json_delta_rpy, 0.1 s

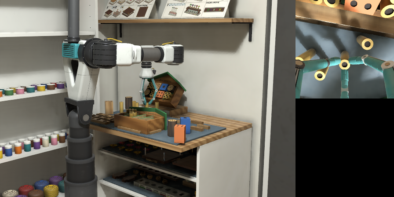R 515 144 925, 0 0 -100, -17 -99 0, 17, tips 0 -16 199, 13 7 199, -12 7 200. Base. Camera -899 -1743 1370, 59 79 -18, 80 -60 0

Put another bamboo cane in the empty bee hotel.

{"arm": {"position": {"x": 0.1, "y": 0.0, "z": 4.9}, "grip": 0.01}}
